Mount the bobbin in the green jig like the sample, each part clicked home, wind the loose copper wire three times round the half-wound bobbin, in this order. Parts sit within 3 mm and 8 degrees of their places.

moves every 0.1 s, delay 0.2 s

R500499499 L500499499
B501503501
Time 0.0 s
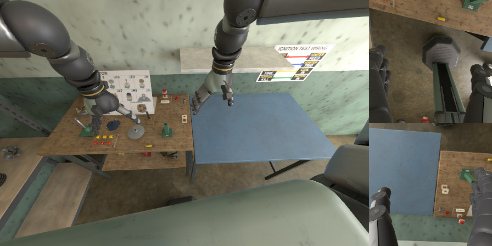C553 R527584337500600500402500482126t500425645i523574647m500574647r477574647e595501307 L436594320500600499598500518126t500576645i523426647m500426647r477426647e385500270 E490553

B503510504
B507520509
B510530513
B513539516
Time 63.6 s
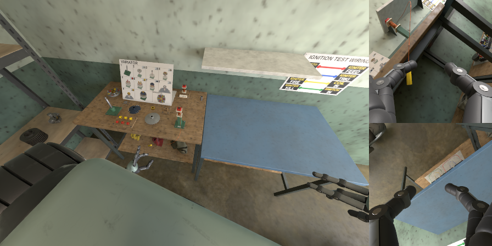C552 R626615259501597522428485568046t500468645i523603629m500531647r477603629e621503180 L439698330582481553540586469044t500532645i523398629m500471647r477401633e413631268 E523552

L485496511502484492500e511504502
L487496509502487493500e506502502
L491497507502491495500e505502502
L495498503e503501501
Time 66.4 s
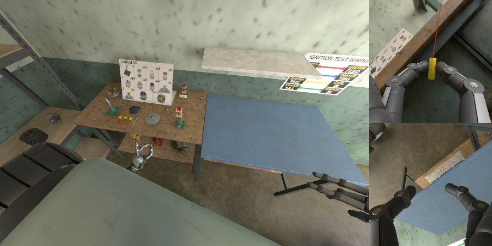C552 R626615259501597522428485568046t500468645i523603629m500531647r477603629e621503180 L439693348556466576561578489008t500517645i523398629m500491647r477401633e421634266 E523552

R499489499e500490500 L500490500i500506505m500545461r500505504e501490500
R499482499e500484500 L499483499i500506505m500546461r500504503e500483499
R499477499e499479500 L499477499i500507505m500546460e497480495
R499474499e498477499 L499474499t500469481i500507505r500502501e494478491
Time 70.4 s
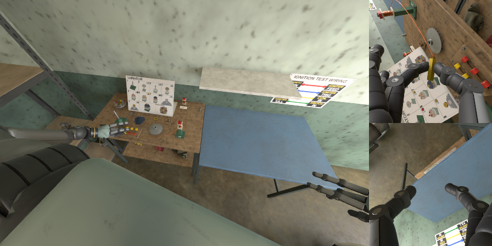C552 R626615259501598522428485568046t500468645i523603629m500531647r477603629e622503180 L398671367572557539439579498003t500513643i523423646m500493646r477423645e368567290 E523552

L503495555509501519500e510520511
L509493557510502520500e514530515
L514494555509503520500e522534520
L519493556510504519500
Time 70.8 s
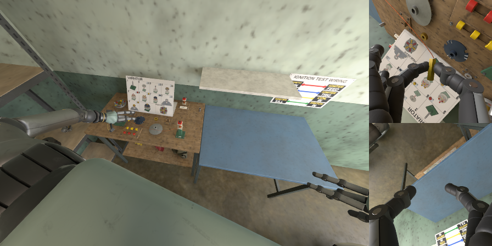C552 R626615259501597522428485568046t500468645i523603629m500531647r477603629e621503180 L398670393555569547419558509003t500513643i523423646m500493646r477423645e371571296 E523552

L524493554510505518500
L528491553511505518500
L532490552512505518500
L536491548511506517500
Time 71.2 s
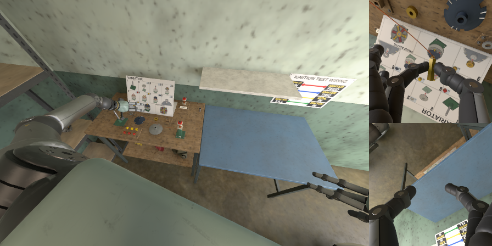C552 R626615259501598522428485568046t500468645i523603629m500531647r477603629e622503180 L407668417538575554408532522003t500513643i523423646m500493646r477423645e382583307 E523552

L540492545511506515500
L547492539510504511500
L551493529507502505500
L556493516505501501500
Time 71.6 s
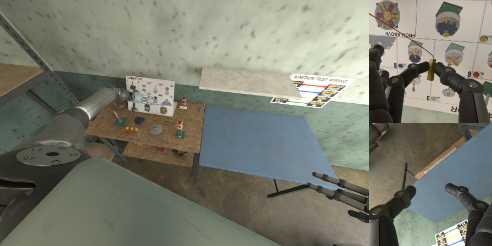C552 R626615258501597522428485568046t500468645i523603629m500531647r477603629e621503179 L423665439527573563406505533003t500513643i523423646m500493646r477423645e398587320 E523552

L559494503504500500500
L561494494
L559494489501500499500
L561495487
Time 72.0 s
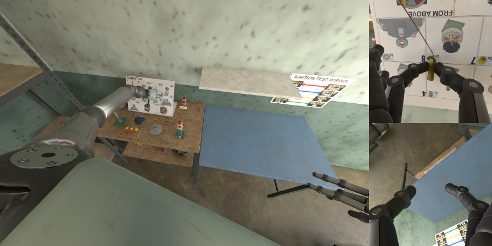C552 R626616258501597522428485568046t500468645i523603629m500531647r477603629e621503179 L447663445526569568406500535003t500513643i523423646m500493646r477423645e409591325 E523552

L561495487500500499500
L560495489
L561496488500500499500
L559498487500500498500
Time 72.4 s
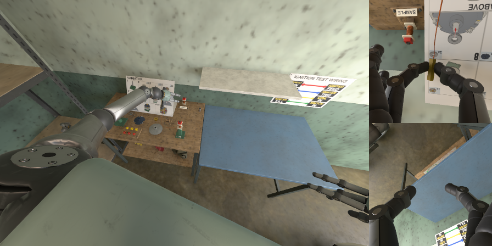C552 R626616258501597522428485568046t500468645i523603629m500531647r477603629e621503179 L474661440526568568406501535003t500513643i523423646m500493646r477423645e415595326 E523552

L558499485499501498500
L558500480498502498500m500547457
L554502475497502497500
L552505471496502495500
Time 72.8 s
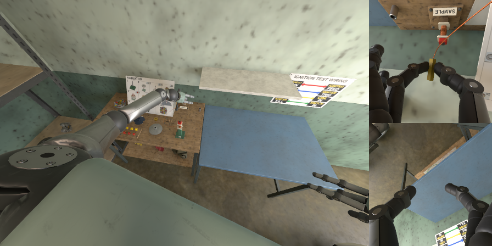C552 R625616258501597522428485568046t500468645i523603629m500531647r477603629e621503179 L501661434529569567407504536003t500513643i523423646m500493646r477423645e427599328 E523552

L552507470496503494500
L553507474497503494500
L556507479498503494500
L558507484498503494500
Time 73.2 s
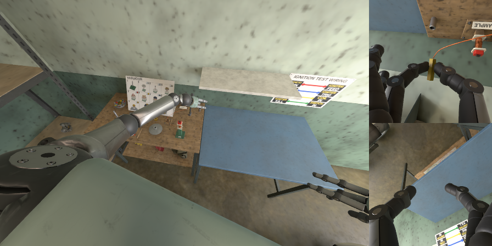C552 R625616258501597522428485568046t500468645i523603629m500531647r477603629e621503179 L524663422536570562409512539003t500513643i523423646m500493646r477423645e437604327 E523552

L559506487498503494500
L558505486498502494500
L556504483498502495500
L551504472497503495500
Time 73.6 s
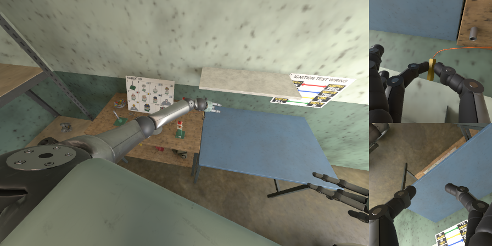C552 R625616258501597522428485568046t500468645i523603629m500531647r477603629e620503179 L550667415544568558412522542003t500513643i523423646m500493646r477423645e455605326 E523552

L540503461495503496500
L526504450492503497500
L514502444491503498500
L503502440490503500500
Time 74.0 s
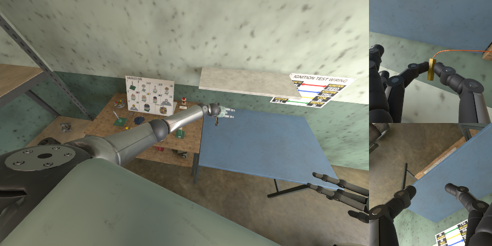C552 R625616258501597522428485568046t500468645i523603629m500531647r477603629e620503179 L571669401551569552415530544003t500513643i523423646m500493646r477423645e469606322 E523552

L498500439490503501500
L493500440490502502500
L488500440490502502500e485518483
L483500443490503503500
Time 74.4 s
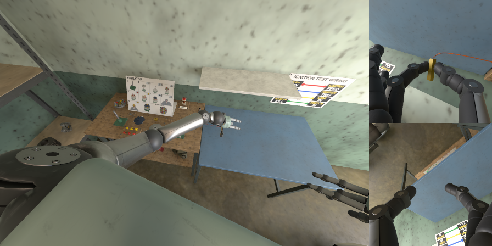C552 R625616258501597522428485568046t500468645i523603629m500531647r477603629e620503179 L573670375552576539417536542003t500513643i523423646m500493646r477423645e464614316 E523552

L479500448490503503500
L480500459492502503500
L484500472495501502500
L490500485497500501500
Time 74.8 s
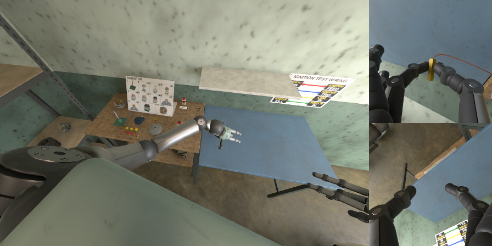C552 R625616258501597522428485568046t500468645i523603629m500531647r477603629e620503180 L566670351550582526417538540003t500513643i523423646m500493646r477423645e457623307 E523552

L495500495498500501500
hold
hold
hold
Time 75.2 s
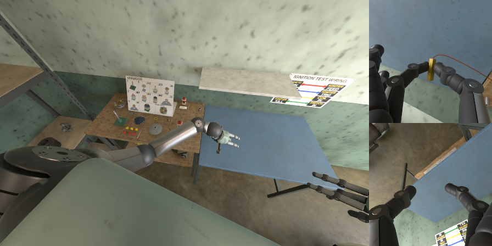C552 R625616259501597522428485568046t500468645i523603629m500531647r477603629e621503180 L563670346549584522416538539003t500513643i523423646m500493646r477423645e455625303 E523552

hold
hold
L499498499
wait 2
L492499489498500501500
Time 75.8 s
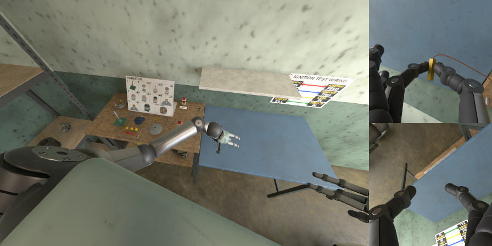C552 R625616258501597522428485568046t500468645i523603629m500531647r477603629e620503180 L563670346549584522416538539003t500513643i523423646m500493646r477423645e455625303 E523552

L483500476496501502500
L472500464494501503500
L463500458493501504500
L456500460493501506500e487506489
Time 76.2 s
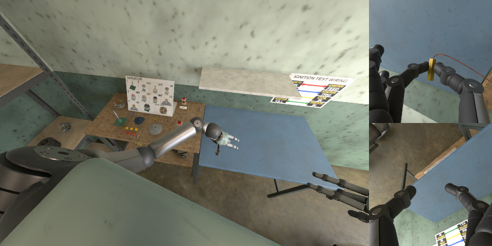C552 R625616258501597522428485568046t500468645i523603629m500531647r477603629e620503179 L560670341548586519416538538003t500513643i523423646m500493646r477423645e454627300 E523552

L451500467494501506500e468489522
L444501481495501507500e449473547
L437502494497501508500e444464548
L435501503498500508500e444459540
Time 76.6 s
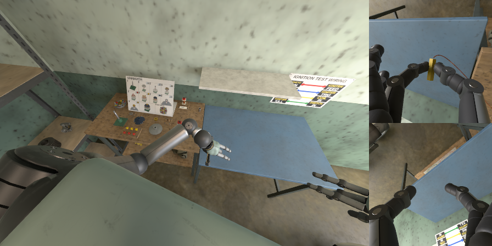C552 R625616259501597522428485568046t500468645i523603629m500531647r477603629e620503180 L542670325542590511414536536003t500513643i523423646m500493646r477423645e444629298 E523552

L434500508499500508500e444453534
L435499510500500507500e446449527
L436499510500499507500e449447520
L436500511500499507500e453448512
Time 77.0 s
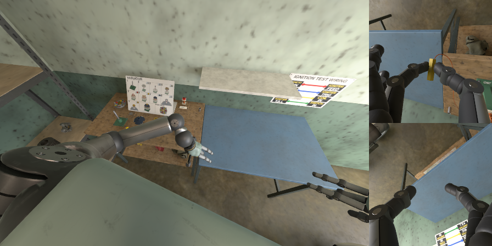C552 R625616258501598522428485568046t500468645i523603629m500531647r477603629e621503179 L515670324532594509411527536003t500513643i523423646m500493646r477423645e420612315 E523552

L437500511501500507500e456459498
L436500511501500505500e454464485
L436500510500500503500t500471483m500547456e453466476
L437500509500500502500
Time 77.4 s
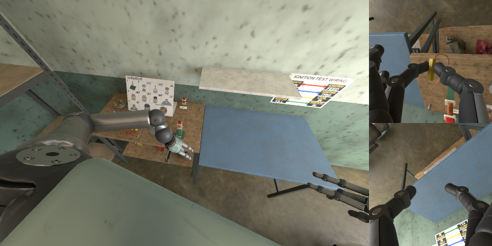C552 R626615258501597522428485568046t500468645i523603629m500531647r477603629e621503180 L487670329522597511408517535003t500513643i523423646m500493646r477423645e399591319 E523552

L435499510
L437499511500500501500
L439499511
L439500516502500501500
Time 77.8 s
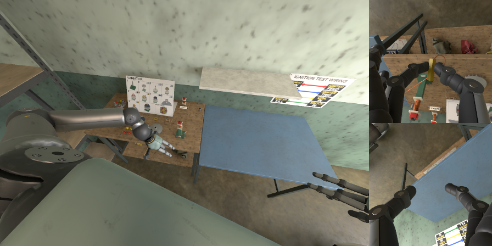C552 R626615258501597522428485568046t500468645i523603629m500531647r477603629e621503180 L460670334519598511407514535003t500513643i523423646m500493646r477423645e379573308 E523552

L441500522503500500500
L451499533505499500500
L459498545507499500500
L469499553508499499500
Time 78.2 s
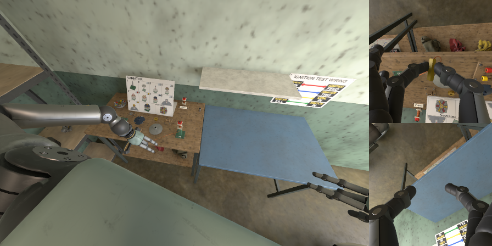C552 R626615259501597522428485568046t500468645i523603629m500531647r477603629e621503180 L434670342518598513407512535003t500513643i523423646m500493646r477423645e370556299 E523552

L477499557509499499500
L484499560510499499500
L491498560511499498500
L497497562512499498500
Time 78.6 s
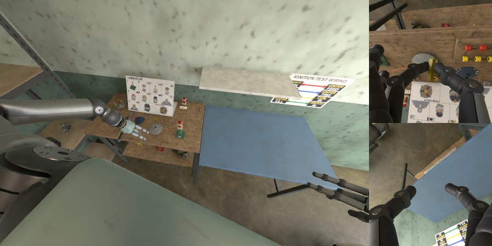C552 R626615259501597522428485568046t500468645i523603629m500531647r477603629e621503180 L419670365519595524407509535003t500513643i523423646m500493646r477423645e370555299 E523552

L503497561512499498500
L510496560512499498500
L516494560512498499500
L522493557511498499500e526525523
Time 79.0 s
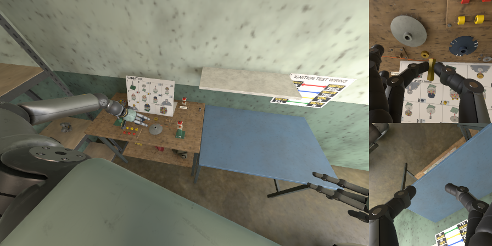C552 R626615259501597522428485568046t500468645i523603629m500531647r477603629e621503180 L418670392522589539407507536003t500513643i523423646m500493646r477423645e375566304 E523552

L528493555511499498500e530524525
L534493552511499498500e533523524
L538494547511499498500e535521523
L544493543510499498500
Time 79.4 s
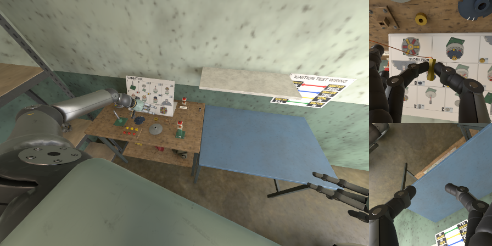C552 R626615258501597522428485568046t500468645i523603629m500531647r477603629e621503180 L427667418524581553407504535003t500513643i523423646m500493646r477423645e386578314 E523552

L548493536508499498500
L555493526507500499500
L558495513505500499500
L561495501
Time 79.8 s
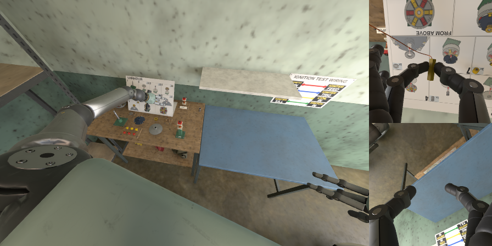C552 R626616258501597522428485568046t500468645i523603629m500531647r477603629e621503179 L446665437526572564406502535003t500513643i523423646m500493646r477423645e403586324 E523552

L562495492502500499500
L562496488
L563498486500500499500
L562498486
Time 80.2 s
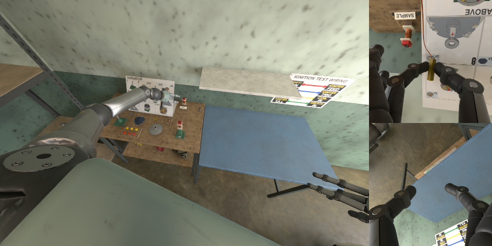C552 R625616258501597522428485568046t500468645i523603629m500531647r477603629e621503179 L472663440527569568406502535003t500513643i523423646m500493646r477423645e415591329 E523552

L561500484499501498500
L558501477498502496500
L556502471497503495500e524506502
L554504469496503495500e524503503
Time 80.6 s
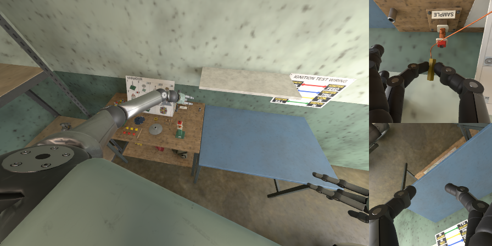C552 R625616258501597522428485568046t500468645i523603629m500531647r477603629e621503179 L500663434528569567407503536003t500513643i523423646m500493646r477423645e428595331 E523552

L555504470496503495500
L556506475496503494500
L559506479497503494500
L556505477497503495500
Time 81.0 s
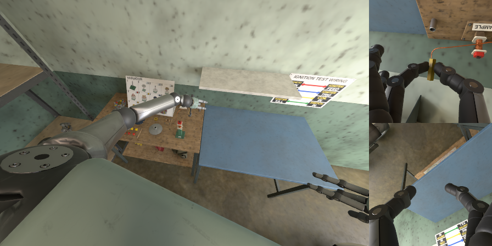C552 R625616258501597522428485568046t500468645i523603629m500531647r477603629e621503179 L524665422535570562409512539003t500513643i523423646m500493646r477423645e438598331 E523552

L552504469495503495500
L537504457493503496500
L524504446492503498500
L512503440491503499500
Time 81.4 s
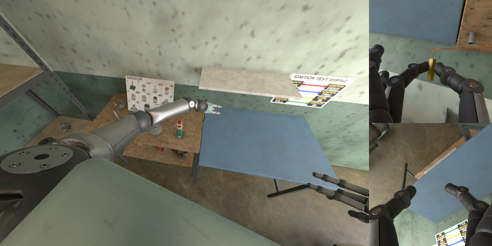C552 R625616258501597522428485568046t500468645i523603629m500531647r477603629e620503179 L549668411544570556412522541003t500513643i523423646m500493646r477423645e453601329 E523552

L506502437489503500500e490512491
L498501438489503501500
L492500438489503502500
L484500440489502502500
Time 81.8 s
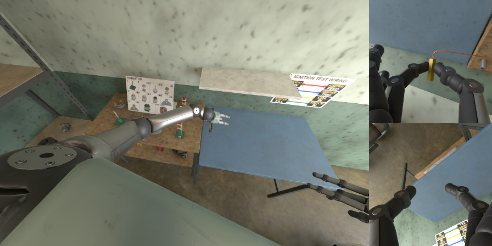C552 R625615258501597522428485568046t500468645i523603629m500531647r477603629e620503179 L557669385547576544414529541003t500513643i523423646m500493646r477423645e450607325 E523552

L477500441489502503500
L471500446490502504500
L467500451491502505500
L470501462493501504500t500471484m500547455
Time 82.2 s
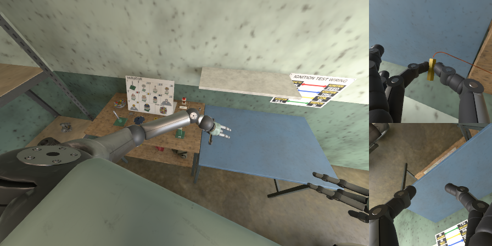C552 R625616258501597522428485568046t500468645i523603629m500531647r477603629e620503179 L552670359546584530414533539003t500513643i523423646m500493646r477423645e443613319 E523552

L477501475495501503500
L486500488
L494500496498500501500
L498500499
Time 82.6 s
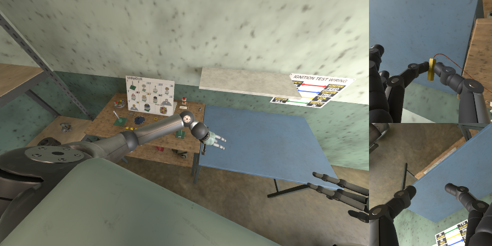C552 R625615258501597522428485568046t500468645i523603629m500531647r477603629e621503180 L540670342542589521413532538003t500514643i523423646m500493646r477423645e436616315 E523552

hold
L498499499
L490499492499500501500
L479499483497500503500
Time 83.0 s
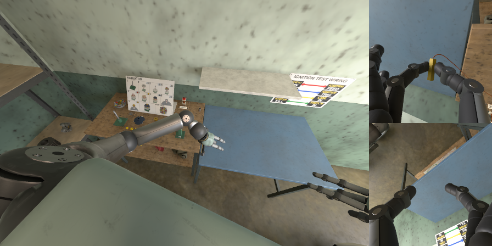C552 R625616258501597522428485568046t500468645i523603629m500531647r477603629e620503179 L539670341541589519413532537003t500514643i523423646m500493646r477423645e436616315 E523552

L466499476495501504500e479490506
L455500472495501505500e467475517
L446500475495501507500e460463523
L440500481495500507500e458456521
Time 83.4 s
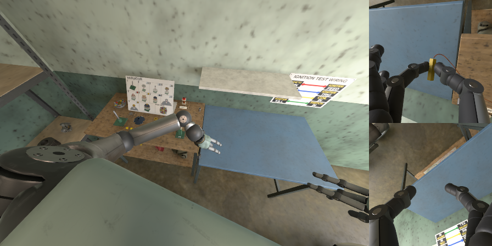C552 R625616258501597522428485568046t500468645i523603629m500531647r477603629e620503180 L531670335538591515412530537003t500514643i523423646m500493646r477423645e430615315 E523552

L439500492497500507500e457460511
L437500501499500507500e456468500
L437500507500500507500e457473491
L438500510500499506500
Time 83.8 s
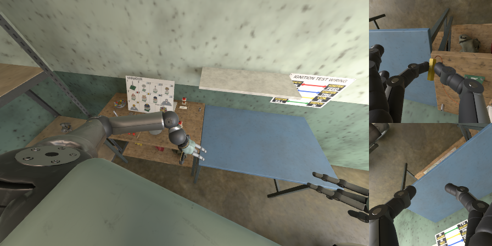C552 R626616258501597522428485568046t500468645i523603629m500531647r477603629e621503180 L506670327528595510409523536003t500514643i523423646m500493646r477423645e412598323 E523552

L439500510500499505500
L439500510
L438500514501500502500
L440499519502500501500
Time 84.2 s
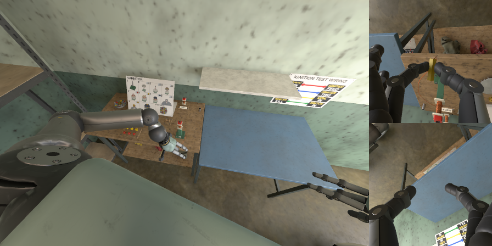C552 R626616258501597522428485568046t500468645i523603629m500531647r477603629e621503180 L479670331520597510407515535003t500514643i523423646m500493646r477423645e393586317 E523552

L445499528504500500500
L452499538506500499500
L459499545507499499500
L463499550508499499500
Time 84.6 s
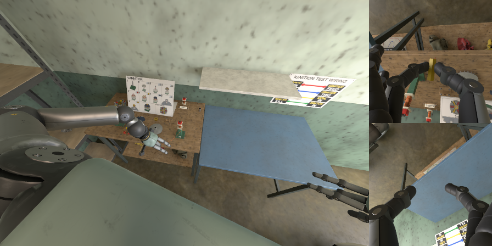C552 R626616259501597522428485568046t500468645i523603629m500531647r477603629e621503180 L454670340518597513407513535003t500514643i523423646m500493646r477423645e377569306 E523552

L471498552509499499500
L477498555510499499500
L485498557510499499500
L493498559510499499500
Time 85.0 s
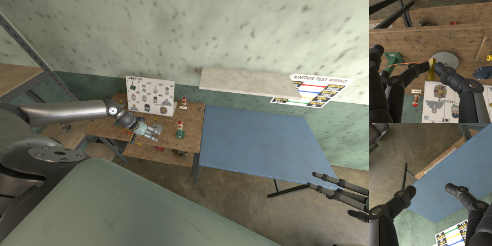C552 R626616259501597522428485568046t500468645i523603629m500531647r477603629e621503180 L438670362520595525407510535003t500514643i523423646m500493646r477423645e373563303 E523552

L501498560511499498500
L508498560512499498500
L516497558512499498500
L523497555511499498500
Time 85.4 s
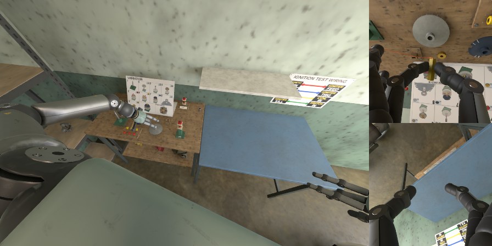C552 R626616259501597522428485568046t500468645i523603629m500531647r477603629e621503180 L434670388522590538407507536003t500514643i523423646m500493646r477423645e378570307 E523552

L531497552511499498500
L537497546510499498500
L544496540510499498500
L549496535509499498500e539517522
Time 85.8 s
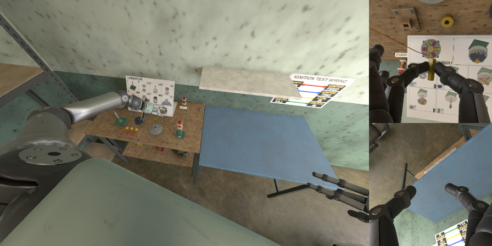C552 R626616258501597522428485568046t500468645i523603629m500531647r477603629e621503180 L444669413524582552407505536003t500514643i523423646m500493646r477423645e389582316 E523552

L554497528507499499500
L558497523507499499500
L560498514505499498500
L561498507504500498500
